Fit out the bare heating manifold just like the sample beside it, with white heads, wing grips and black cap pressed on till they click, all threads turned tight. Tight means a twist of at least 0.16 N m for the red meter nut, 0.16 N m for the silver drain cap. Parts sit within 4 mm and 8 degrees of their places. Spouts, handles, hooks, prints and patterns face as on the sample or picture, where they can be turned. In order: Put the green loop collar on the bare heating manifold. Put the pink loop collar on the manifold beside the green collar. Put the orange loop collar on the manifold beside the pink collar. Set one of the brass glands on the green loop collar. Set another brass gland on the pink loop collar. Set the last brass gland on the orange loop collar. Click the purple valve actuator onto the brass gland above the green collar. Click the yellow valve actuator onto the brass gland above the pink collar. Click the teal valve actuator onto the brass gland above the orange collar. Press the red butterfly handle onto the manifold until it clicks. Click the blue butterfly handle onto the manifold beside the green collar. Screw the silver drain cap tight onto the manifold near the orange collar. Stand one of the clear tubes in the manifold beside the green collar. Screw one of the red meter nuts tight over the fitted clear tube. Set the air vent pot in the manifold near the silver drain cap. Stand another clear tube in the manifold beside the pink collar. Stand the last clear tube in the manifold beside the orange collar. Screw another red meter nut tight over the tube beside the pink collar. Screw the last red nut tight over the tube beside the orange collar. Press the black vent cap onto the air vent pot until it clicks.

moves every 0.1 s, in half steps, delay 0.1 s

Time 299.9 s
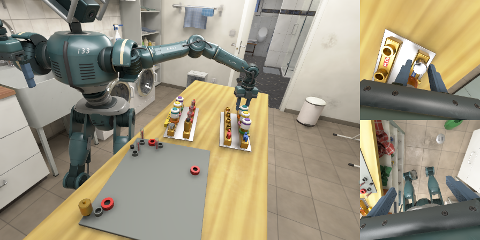C531 R369565391500600500400500506110e297522409 L588621478499600498599501512037e517544488

L499500498500448500500
L500500500500484500500
hold
L500500500500500500463
hold
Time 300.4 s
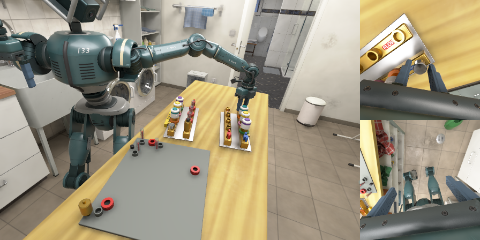C531 R369565391500600500400500506110e297522409 L588621478500600498585501552037e517543487

hold
hold
hold
hold
L498500501500516500500
L498500501500558500500
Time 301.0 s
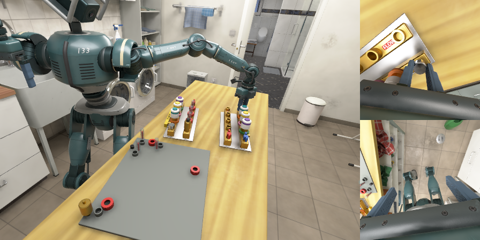C531 R369565391500600500400500506110e297521409 L588621478500600498585501552027e517543487

L498500501500594500500
L498500501500608500500e498514515
L498500501500610500500
L498500501500610500500
L498500501500612500500
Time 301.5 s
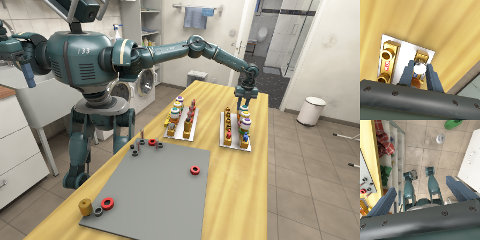C531 R369565391500600500400500506110e297522409 L588621478500600498598500480027e517545489

L498500501500610500500
L498500501498612501500
L498500499500612500500e499516513
L498500499500612500500
L498500499498610501500
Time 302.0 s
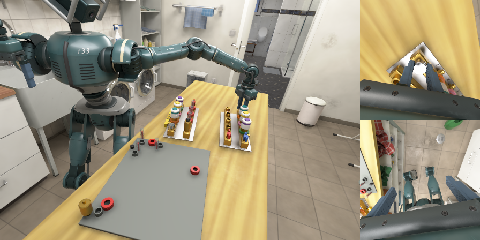C531 R369565391500600500400500506110e297522409 L588621478500600499536499407027e516548491

L498500499499610502500
L498500499501610502500
L498500499498612501500
L498500499498612501500
L498500499500612500500
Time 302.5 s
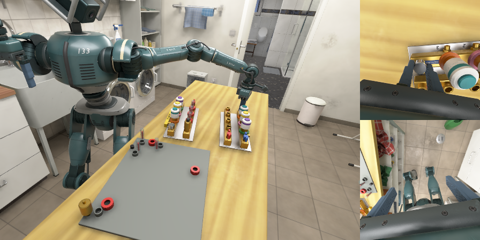C531 R369565391500600500400500506110e297522409 L588621478500600498442499419027e516550493

L498500499498612501500e498516509
L498500499499610502500
L498500499500610500500
L498500499500610500500
L498500499499610502500
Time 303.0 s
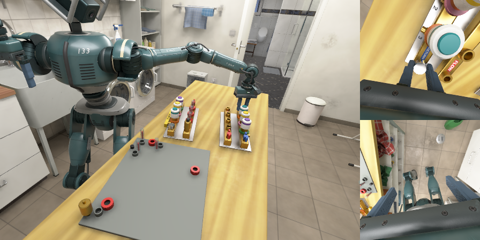C531 R369565391500600500400500506110e297522409 L588622478500600499400500505027e516553494

L498500499499610502500
L498500499500612500500
L498500499500612500500e499510504
L498500499501610502500
L498500499501594502500
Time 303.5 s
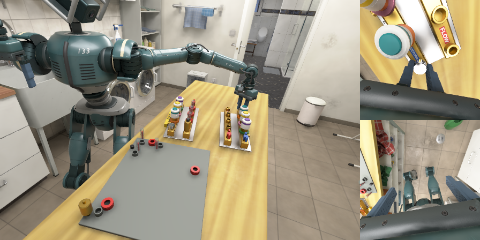C531 R369565391500600500400500506110e297522409 L588622478500600498450501586027e516554495

L498500499501552502500
L498500499501518502500
hold
hold
L498500499500498500510
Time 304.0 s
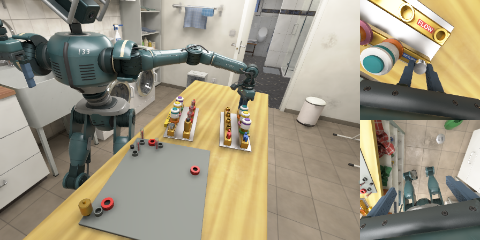C531 R369565391500600500400500506110e297522409 L588622478500600499491501600027e516555495

hold
hold
L500500500501500502500
L500500500501484502500
L500500500500442500500
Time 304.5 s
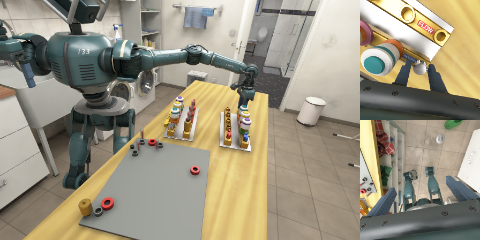C531 R369565391500600500400500506110e297522409 L587622478500600499491501600037e516555495

L500500500500406500500e502500499
L500500500500392500500
L502500499500390500500
L500500500502390499500
L500500500500390500500
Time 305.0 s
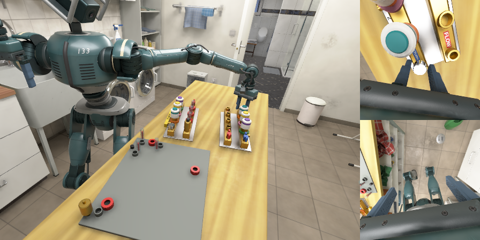C531 R369565391500600500400500506110e297522409 L588622478499600498425501566037e516554494

L500500500500390500500
L501500502500390500500e500498500
L500500500500390500500
L500500500500388500500
L500500500502390499500
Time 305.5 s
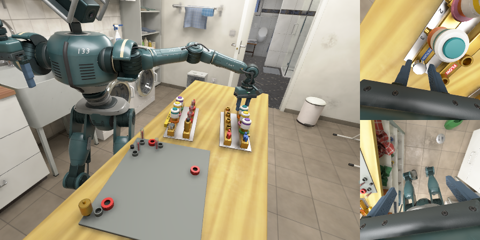C531 R369565391500600500400500506110e297522409 L588622478500600498404499473037e516552494

L500500500502390499500
L500500500500390500500
L500500500500390500500e501496498
L500500500500390500500
L500500500500390500500
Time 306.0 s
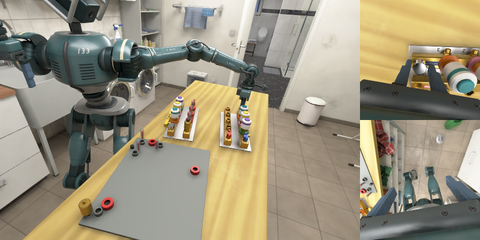C531 R369565391500600500400500506110e297522409 L588622478500600498471498404037e516550492

L500500500500390500500
L500500500500390500500
L500500500501390502500
L500500500500390500500
L500500500502390499500e502492493
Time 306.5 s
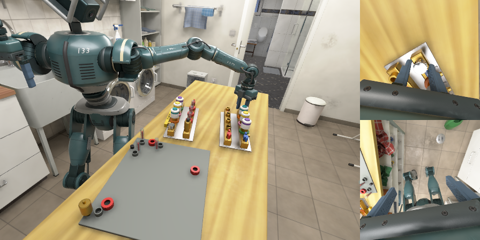C531 R369565391500600500400500506110e297522409 L588622478499600498564499423037e517547490

L499498502502390499500
L500500500500390500500
L501500502500390500500
L500500500500390500500
L500500500500406500500e504496493
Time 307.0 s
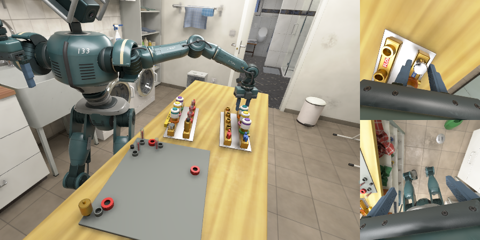C531 R369565391500600500400500506110e297522409 L587622478500600498600500502037e517544488

L500500500500448500500
L500500500500484500500
hold
L500500500500500500463
hold
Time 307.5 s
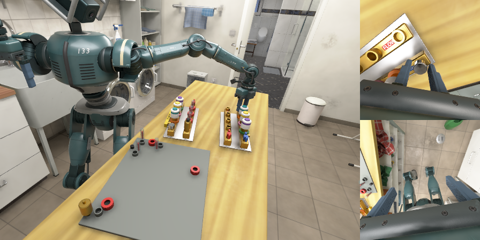C531 R369565391500600500400500506110e297522409 L588622478500600499585501553037e517543487

hold
hold
L499500498500518500500
L499500498500558500500
L499500498498592501500
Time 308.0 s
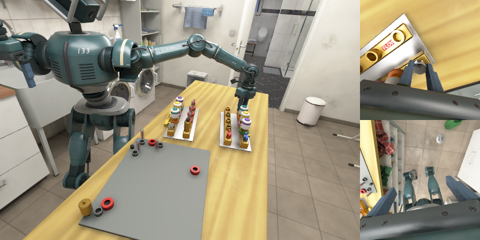C531 R369565391500600500400500506110e297522409 L588622478500600499587501549026e517543487

L499500498498606501500
L499500498500610500500
L499500498500610500500
L498500499500610500500e498514515
L498500499500610500500
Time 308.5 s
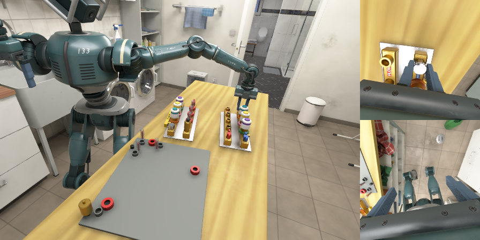C531 R369565392500600500400500506110e297522409 L588622478500600499592499461026e517545489

L498500499499610502500
L498500499499610502500
L498500499500610500500
L498500499500612500500
L498500499500610500500e500512508
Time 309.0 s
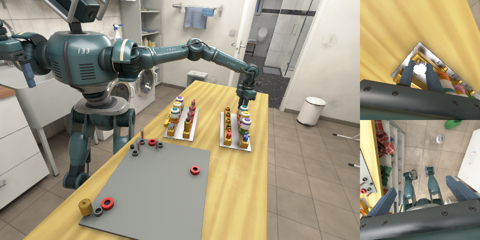C531 R369565391500600500400500506110e297522409 L588622478500600498518498402026e516548492

L498500499500610500500
L498500499499610502500
L498500499499610502500
L498500499500612500500
L498500499498610501500e498516509
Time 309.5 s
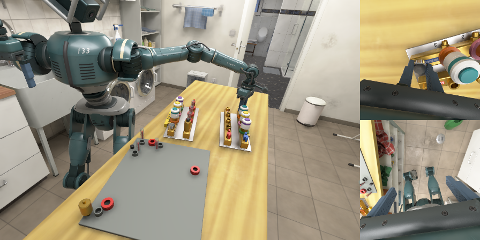C531 R369565391500600500400500506110e297522409 L588622478500600499427499431026e516551493

L498500499498610501500
L498500499498610501500
L498500501498610501500
L498500499498610501500
L498500499500610500500
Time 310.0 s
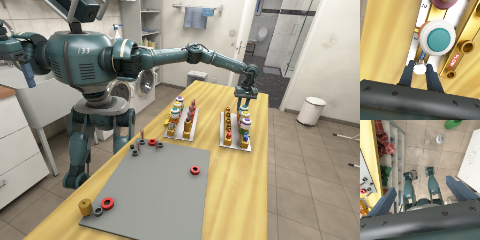C531 R369565391500600500400500506110e297522409 L588622478500600498403500524026e516553494

L499500498500610500500
L499500498501610502500
L499500498500610500500e502512501
L499500498498594501500
L499500498501554502500
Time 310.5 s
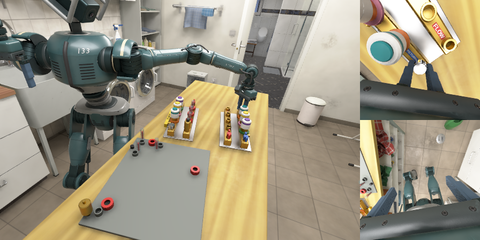C531 R369565391500600500400500506110e297522409 L588622478500600499467501594026e516555495

hold
hold
L499500498500500500510
hold
hold
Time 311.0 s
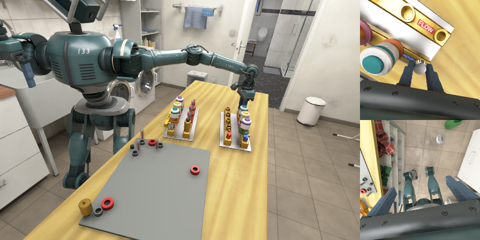C531 R369565391500600500400500506110e297522409 L588622478500600498490502600031e516556495

hold
L501500502500496500500
L500500500500464500500
L500500500500422500500
L500500500500396500500
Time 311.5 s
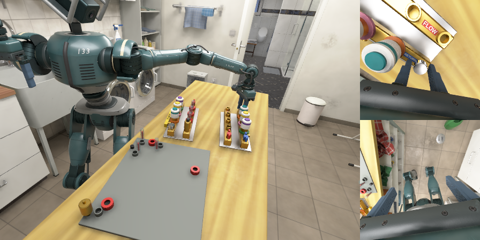C531 R369565391500600500400500506110e297522409 L588622478500600498473501596036e516555495

L500500500500390500500e498496501
L500500500500390500500
L500500500500390500500
L501500502500390500500
L501500502500390500500
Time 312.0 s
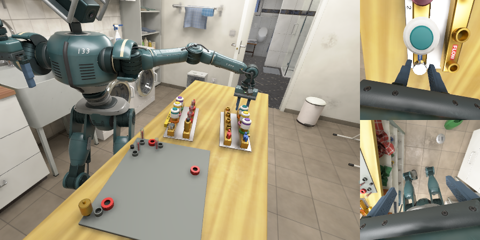C531 R369565391500600500400500506110e297522409 L588622478500600498405500531036e516554494

L500500500500390500500e501494498
L500500500501390502500
L500500500500390500500
L500500500502390499500e498496501
L500498500502390499500
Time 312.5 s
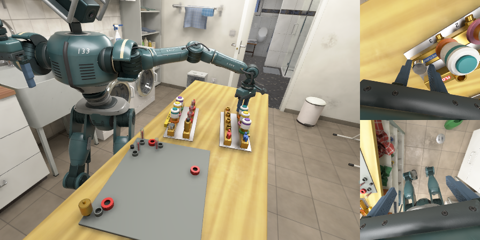C531 R369565391500600500400500506110e297522409 L588622478500600498422499437036e516552493

L500500500500390500500
L500500500500390500500
L500500500500390500500
L500500500500390500500
L500500500500390500500
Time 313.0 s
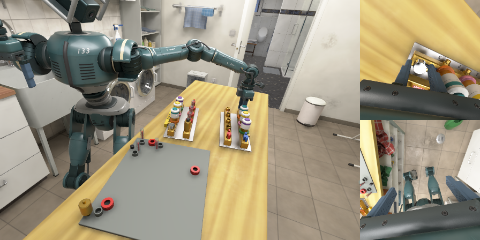C531 R369565391500600500400500506110e297522409 L588622478500600498510498401036e516549492

L500500500500390500500
L500500500500390500500
L500500500500390500500e501494496
L500500500501390502500
L500500500501390502500
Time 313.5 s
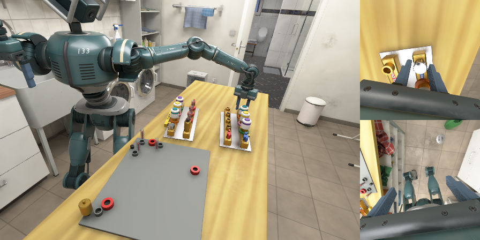C531 R369565391500600500400500506110e297522409 L588622478500600498589499454036e517546490

L500500500502390499500
L500500500502390499500
L500500500500392500500
L500500500500426500500
L500500500500468500500e499500502
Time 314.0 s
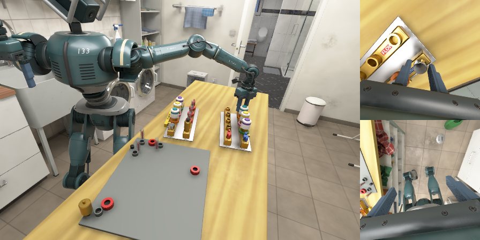C531 R369565391500600500400500506110e297522409 L588622478499600499588501547036e517544487

hold
L500500500500500500464
hold
hold
hold
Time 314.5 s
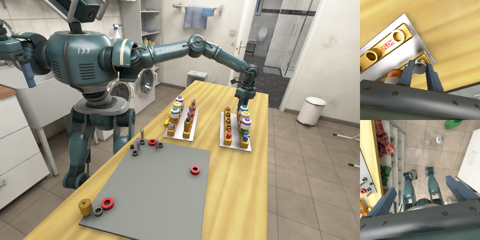C531 R369565391500600500400500506110e297522409 L588622478499600499585501553027e517544487

L500500500500504500500
L500500500498536501500
L500500500498578501500
L500500500500604500500
L499500498500610500500
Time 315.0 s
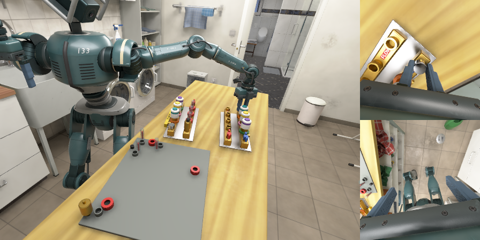C531 R369565391500600500400500506110e297522409 L588622478500600499598501518026e517544488

L498500499498610501500e498514515
L498500499498612501500
L498500499498610501500
L498500499500610500500
L498500499500612500500
